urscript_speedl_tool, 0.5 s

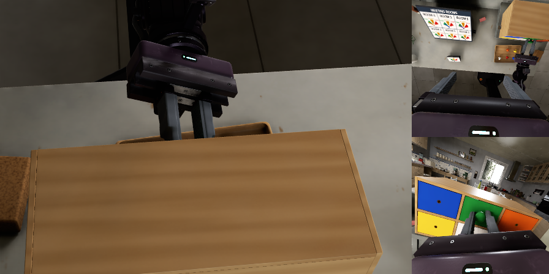R 4 543 398, 11 0 -99, -91 -40 -10, 24. L 257 271 532, 0 100 0, -99 0 -11, 110. Camera 754, 3 79 61, 100 -4 0

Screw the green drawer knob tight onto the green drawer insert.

speedl(in_tool([0.000, -0.001, -0.030, 0.00, 0.00, 0.00]), a=5) # right
rq_move(70) # right
speedl(in_tool([0.000, 0.000, 0.000, 0.00, 0.00, 0.00]), a=5) # left
rq_move(0) # left
